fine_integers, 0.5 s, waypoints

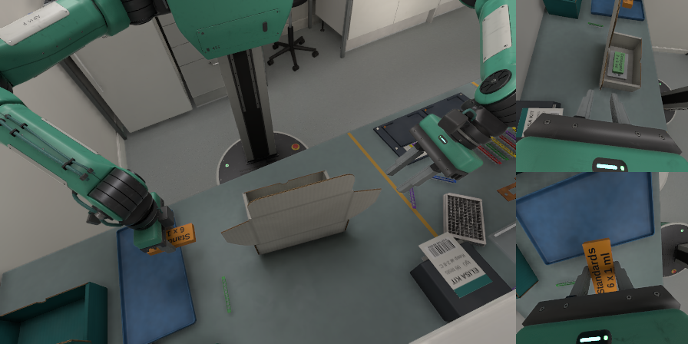R 606 -300 113, 1 0 -100, -100 -3 -1, 43. L 662 209 209, 1 -64 -77, -100 -2 1, 32. Base. Camera 898 -64 689, -58 1 -81, 22 96 -14
60581,-30047,11254,-22554,21802,-85,4301,66176,20872,20856,18416,-18046,6551,3190,0,0,0

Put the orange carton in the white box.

59344,-10466,11553,-22364,22009,19,4110,66179,20945,20825,18414,-18048,6553,3190,-2,-9,0
